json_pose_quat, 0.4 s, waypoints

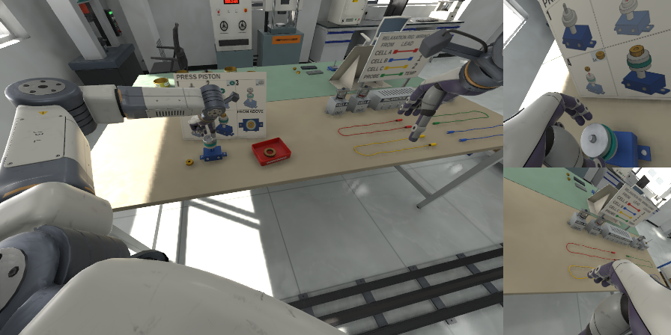R 593 -195 1138, 0 0 -100, 100 0 0, 96, tips 15 -12 123, 21 106 124, 4 106 125, -13 107 122, -28 104 102. L 569 402 937, 0 0 -100, -41 -91 -1, 56, tips 15 -12 124, 24 -83 125, 7 -83 125, -10 -40 64, -21 -39 58. Head 22 49. Camera 123 29 1373, 61 25 -75, 37 -93 0
{"right": {"position": [0.593, -0.195, 1.138], "rotation": [0.000, -0.707, -0.707, 0.000], "gripper": 0.096, "thumb": [0.015, -0.012, 0.123], "index": [0.021, 0.106, 0.124], "middle": [0.004, 0.106, 0.125], "ring": [-0.013, 0.107, 0.122], "little": [-0.028, 0.104, 0.102]}, "left": {"position": [0.569, 0.402, 0.937], "rotation": [0.003, -0.978, 0.207, -0.001], "gripper": 0.056, "thumb": [0.015, -0.012, 0.124], "index": [0.024, -0.083, 0.125], "middle": [0.007, -0.083, 0.125], "ring": [-0.010, -0.040, 0.064], "little": [-0.021, -0.039, 0.058]}, "head": [0.383, 0.852]}

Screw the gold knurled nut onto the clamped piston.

{"right": {"position": [0.593, -0.196, 1.138]}, "left": {"position": [0.521, 0.443, 0.956], "rotation": [0.001, -0.996, 0.085, -0.001], "gripper": 0.035, "thumb": [0.016, -0.022, 0.124], "index": [0.024, -0.076, 0.125], "middle": [0.007, -0.076, 0.124], "ring": [-0.010, -0.040, 0.065], "little": [-0.021, -0.039, 0.059]}}
